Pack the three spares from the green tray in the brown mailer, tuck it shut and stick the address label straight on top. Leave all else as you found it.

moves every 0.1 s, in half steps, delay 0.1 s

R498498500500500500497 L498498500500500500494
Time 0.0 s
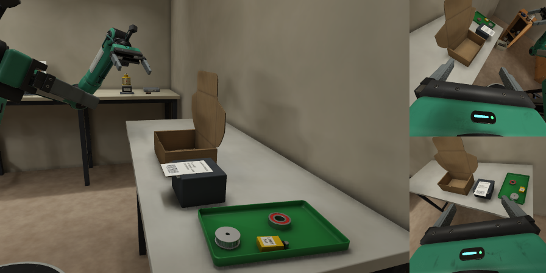C516 R445518373565547559568500426110e380575313 L435511514548554431424487437110e348547580

R510506499498504502500 L500502502502500500500
R527520494497510506494 L507506507504498501489
R549538491495518511500 L516512512509494505500
R569552487494526515494 L522516515511492507485
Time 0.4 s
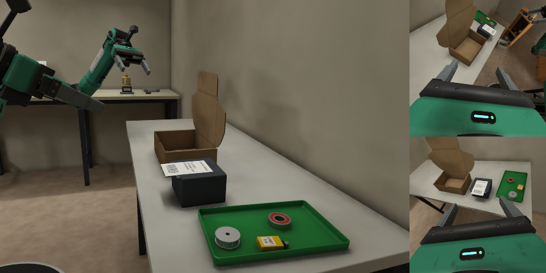C516 R450521372566550555564501423101e380575312 L436513515548556433425488435093e349547580

R579562485493530519500 L527518519513492506500
R585566484493530519493 L531522522515492508485
R586566482493532519500 L534526526517490510500
R584566482493532519494 L534526524519490509485
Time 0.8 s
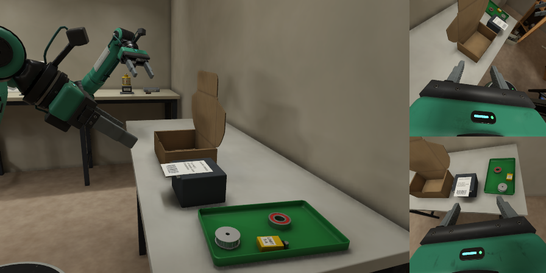C516 R467535369568562538546504411088e382570309 L443517520549566442429491430063e352543580

R584566482493532519500 L534524524519490509500
R584566482493532519494 L534524524517490510490
R584564482491532519500 L529524522515490508500
R582562483491532519496 L525518519513492506495
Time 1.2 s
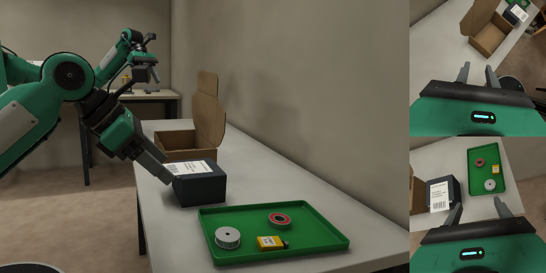C516 R486550365564574519524504403076e390562306 L451523525547576456435496424038e357539580

R574556482492530517500 L519514518511492505500
R563548485494526515500 L514510512508494503497
R545534490495518511500 L509506509506496503500
R530520496497512506500 L505504505
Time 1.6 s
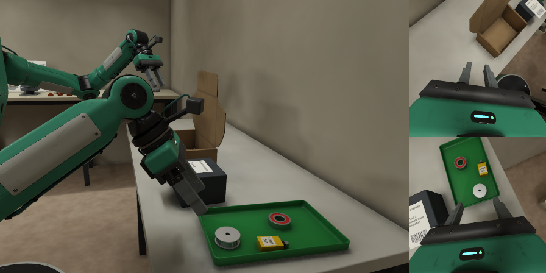C516 R501562362556583502503501400072e403557310 L455526528546581464439499421030e360536579

R514510498 L501500504502500502500
R502500500500502500497 L498500502502500500500
R498496500500502500497
L496498501
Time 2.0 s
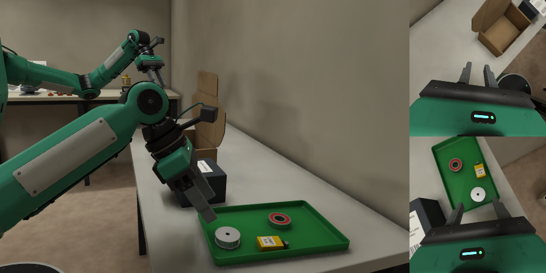C516 R504564362554584500499500400069e406558313 L456527528546582465439500420030e361535578

hold
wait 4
R496496501 L496496503
hold
R496496499 L496498501
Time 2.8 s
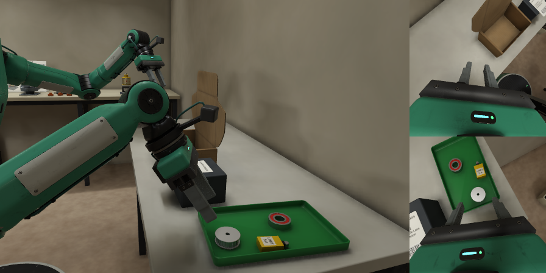C516 R504564362554584499499500400069e407558313 L456527528546582465439500420030e360535578

hold
L496498501
hold
Re502472482
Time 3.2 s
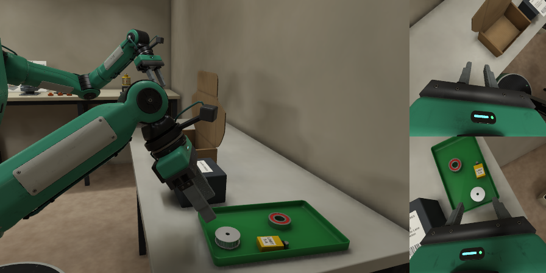C516 R504564361554584499499500400069e406558313 L456527528546582465439500420030e360535579

Re501438462
Re500424456
R496498501e501422460
R496500501e502426467
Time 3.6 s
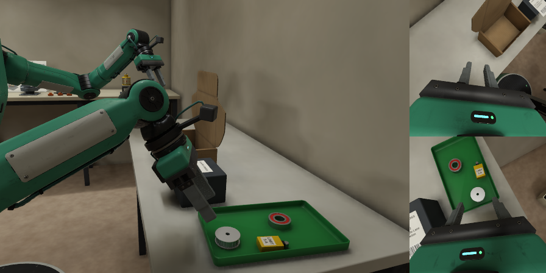C516 R504564362554584499499500400069e406547306 L455527528546582465439500420030e360535579

Re503432475
R496498499e504442483
Re502448486
Re503456490
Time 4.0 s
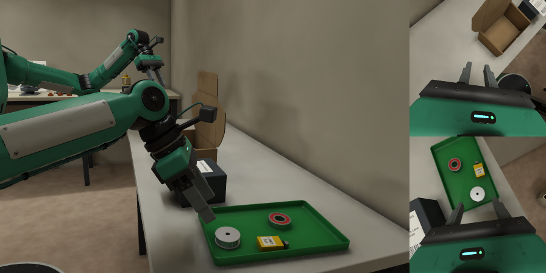C516 R504564362554584499499499400069e406531300 L455527528546582465440500420030e360535579

Re505464495
R498498498e503468495
Re504472497
Re504480499
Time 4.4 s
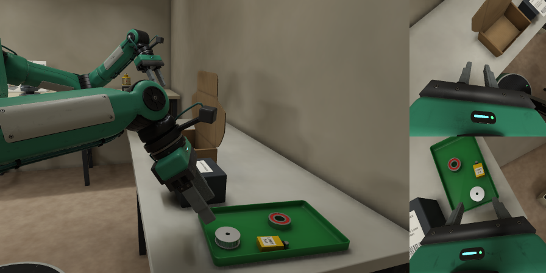C516 R504564361555584499499500400069e407522298 L456527528546582465439500420030e360535579

hold
hold
hold
R506508503
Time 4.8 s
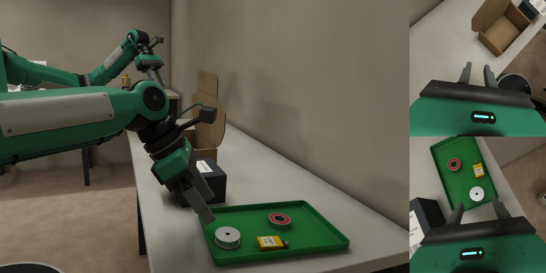C516 R504564361555584499499500400069e407519297 L456527528546582465439500420030e360535579

R517522504
R525534505
R531540504
R527538502
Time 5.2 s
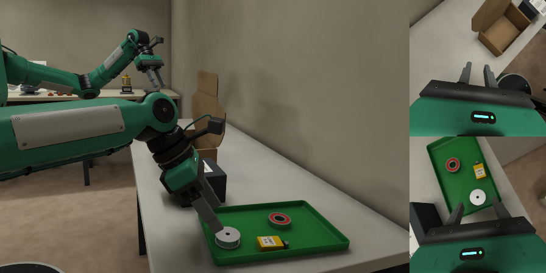C516 R509570362554584499499500400069e409522299 L456527528546582465440500420030e360535579

R520534501
R514526502
R510522501
R506510501500500500500
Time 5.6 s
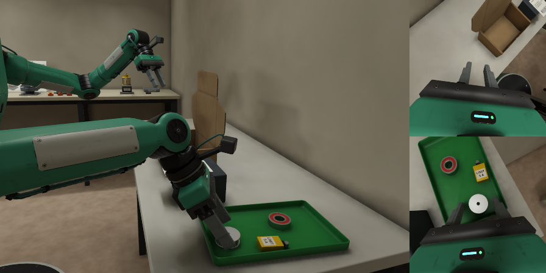C516 R513577362554584499499500400069e412527302 L456527528546582465439500420030e360535579

hold
hold
R496496501500500500460
R498496500500500500460
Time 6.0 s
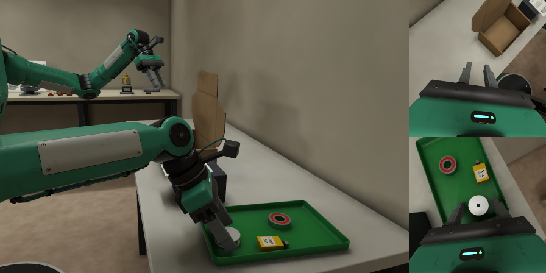C516 R514579362554584499499500400069e412528303 L455527528546582465439500420030e360535579

R498496500500500500460
R498496502500500500460
R498496500500500498490
R498496500500500498490
R496498501500500500490
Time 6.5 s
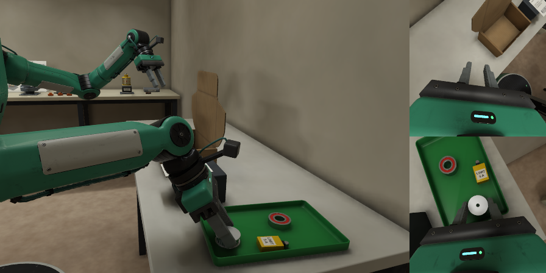C516 R514578362554584499499500400046e412528303 L456527528546582465439500420030e360535579

hold
hold
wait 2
R498474500
R497448505
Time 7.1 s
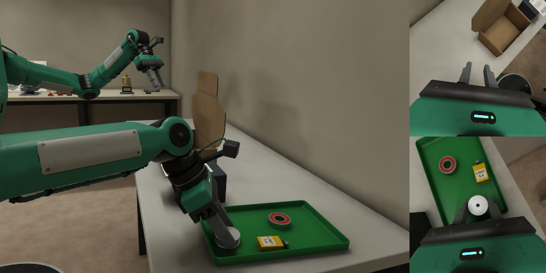C516 R514578362554584499499500400046e412528303 L456527528546582465439500420030e360535579

R493424521500494500500
R488416542500488500500
R481426569500486500500e529498522
R474448592500484500500
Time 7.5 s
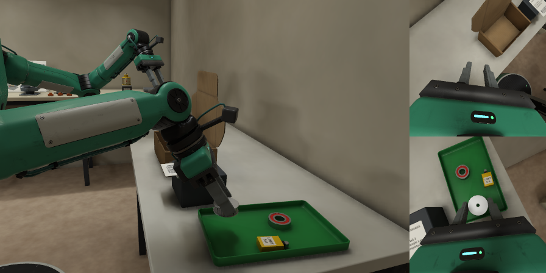C516 R512563368554584503505500400046e414525303 L455527528546582466439500420030e360535579

R472464605500482500500
R470472609500482500500
R468478609500484500500
R468482609500484500500
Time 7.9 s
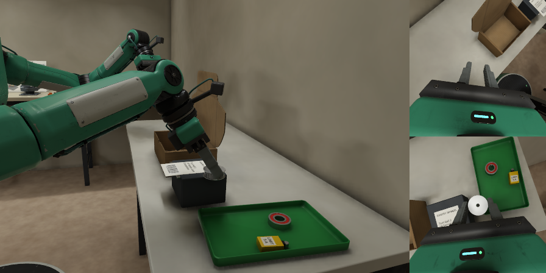C516 R507556391553584509517500402046e422528311 L456527528546582465439500420030e360535579

R468486609500484502500
R470488609498484502500
R468490609500482500500
R468490609500482500500e544512573
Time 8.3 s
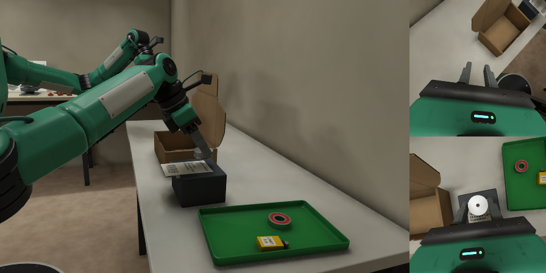C516 R501553414551585515529500404046e432534324 L456527528546582466440500420030e360535579

R468492609500484500500e543508577
R468492609500484500500
R468494609500484500500
R468496609500484500500
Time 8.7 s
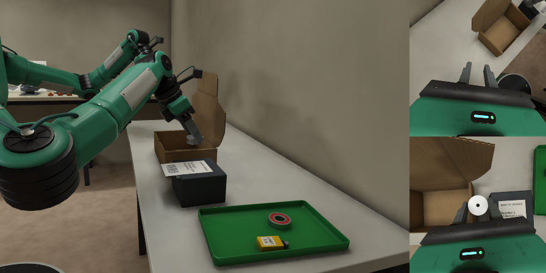C516 R494552438548585521541500409046e441536340 L455527529546582465440500420030e360535579

R468496609500482500500
R468498607500482500500
R468500607500484500500
R470502605500484500500
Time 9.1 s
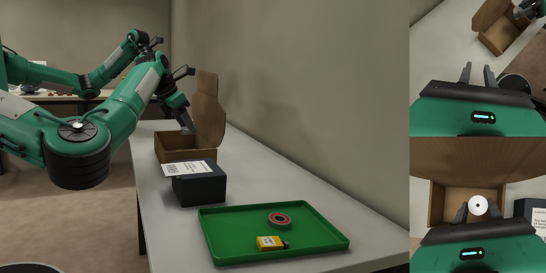C516 R488552461545585527552499414046e447538359 L455527529546582465440500420030e360535579

R472504593502486500500
R478502576502488500500
R483502553500492500500
R488500532500494500500
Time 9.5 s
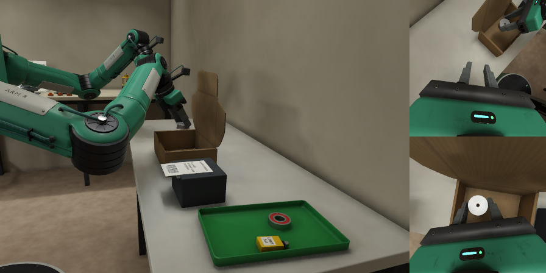C516 R483553480542586531560500420046e449538375 L455527529546582465439500420030e360535579

R494500513
hold
hold
hold
hold
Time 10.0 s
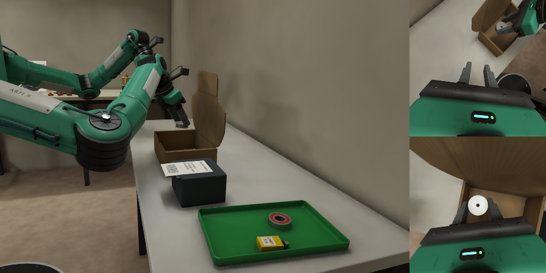C516 R482554483541586532561500421046e450538379 L455527529546582465439500420030e360535579

hold
R500500498
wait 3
R504518499
R510542503500502500500
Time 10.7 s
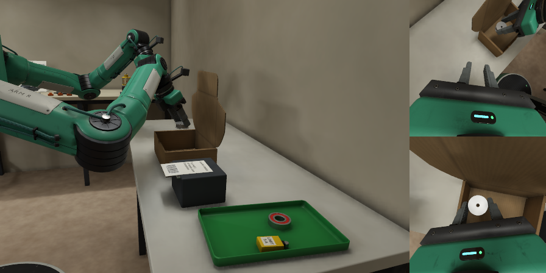C516 R482554483541586532561500421046e450538379 L455527529546582465439500420030e360535579

R515568504
R517576506
R517576504
R514562502
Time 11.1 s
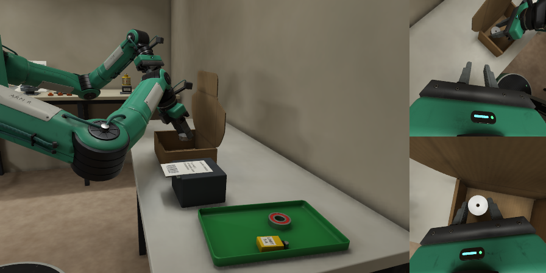C516 R485567484541586531561500420046e448544379 L455527529546582465439500420030e360535579

R510546501
R506532501500500500510
R502518500
R500504500
